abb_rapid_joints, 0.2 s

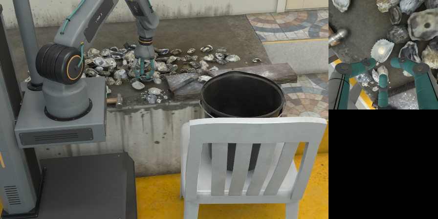R joints -57 59 88 -6 47 8, 331 443 492, -14 -8 -99, 84 52 -16, 33, tips 0 -25 147, 21 12 147, -21 12 147. Torso joints 255. Camera 294 -1275 1526, 6 81 -58, 100 -9 -2
MoveAbsJ [-56.7,59.4,88.5,-6.3,47.1,7.7], vmax, fine, tool0;
g_MoveTo 33.2;
Set_thumb [0.0,-24.6,146.7];
Set_index [21.4,12.3,146.6];
Set_middle [-21.3,12.3,146.6];
Set_torso [254.7];

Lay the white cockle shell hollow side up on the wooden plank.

MoveAbsJ [-56.7,61.1,87.8,-5.7,45.9,8.5], vmax, fine, tool0;
g_MoveTo 33.4;
Set_thumb [0.0,-24.5,146.7];
Set_index [21.4,11.8,146.8];
Set_middle [-21.4,11.8,146.8];
